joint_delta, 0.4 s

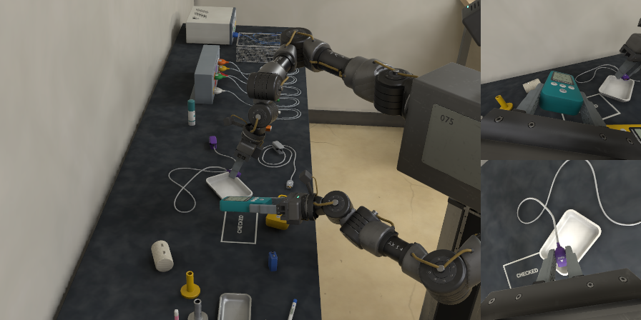R joints 82 97 -91 127 -68 -24 -10, 353 -579 77, 35 -19 -92, -79 -59 -18, 19. L joints 52 -16 -91 81 13 -38 -150, 462 -357 134, 52 -83 -19, -83 -44 -34, 65. Torso joints 742. Camera 1349 556 1075, -56 -63 -53, -75 66 2

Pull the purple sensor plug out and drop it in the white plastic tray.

R488498485494528488490481 L500500499500503501499490
